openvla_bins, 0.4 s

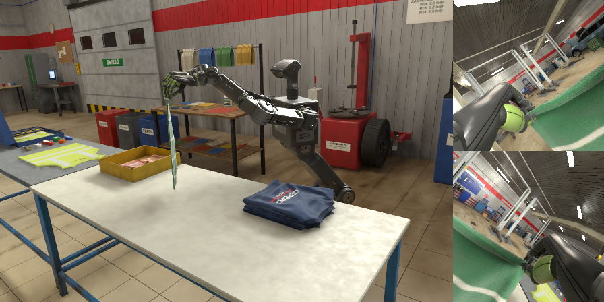R -316 -330 1785, -60 80 5, -75 -54 -38, 0, tips 15 43 122, 17 59 126, 4 55 125, -12 50 122, -28 52 109. L -268 -257 1551, -60 79 9, 77 55 33, 1, tips 16 -38 124, 21 -54 126, 6 -54 126, -13 -46 122, -28 -49 110. Base. Camera 729, -6 -96 -29

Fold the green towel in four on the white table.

128 128 128 128 128 128 0 128 128 128 128 128 128 128 128 128 128 128 128 128 128 128 128 128 128 128 128 128 0 128 128 128 128 128 128 128 128 128 128 128 128 128 128 128 128 128 128
